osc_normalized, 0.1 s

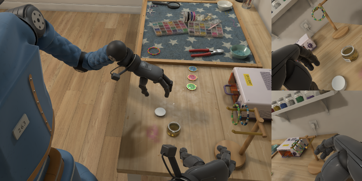R 644 -97 219, -3 82 -57, 100 4 0, 72, tips 17 3 123, 28 91 125, 6 91 125, -13 40 67. L 530 220 95, 24 -2 -97, -97 8 -24, 60, tips 17 -9 124, 27 -85 125, 6 -85 125, -13 -40 67. Camera 511 -411 742, -7 70 -71, 100 9 -1

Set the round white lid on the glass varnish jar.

[0.000, 0.000, 0.000, 0.000, 0.000, 0.000, -0.49, 0.000, 0.000, 0.000, 0.000, 0.000, 0.000, 0.000, 0.000, 0.000, 0.000, 0.000, 0.000, 0.005, -0.005, -0.012, -0.001, 0.016, 0.000, -0.16, 0.000, -0.021, 0.000, 0.000, 0.021, 0.000, 0.000, 0.017, 0.000, 0.000, 0.000, 0.000]
